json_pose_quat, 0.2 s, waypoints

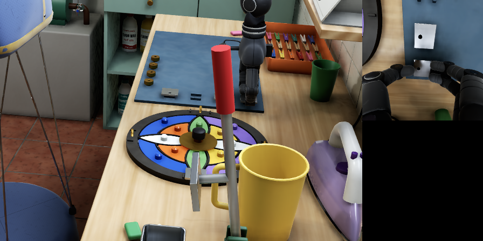R 823 -133 859, 5 1 -100, -13 99 1, 31, tips 0 -29 159, 15 25 160, -15 25 160. Base. Camera 869 -1579 1522, -14 88 -46, 98 19 7
{"arm": {"position": [0.823, -0.133, 0.859], "rotation": [0.027, -0.063, 0.998, 0.004], "gripper": 0.031, "thumb": [0.000, -0.029, 0.159], "index": [0.015, 0.025, 0.160], "middle": [-0.015, 0.025, 0.160]}, "base": [0.000, 0.000, 0.000]}

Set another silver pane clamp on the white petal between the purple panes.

{"arm": {"gripper": 0.017, "thumb": [0.000, -0.022, 0.156], "index": [0.015, 0.020, 0.159], "middle": [-0.015, 0.020, 0.158]}}
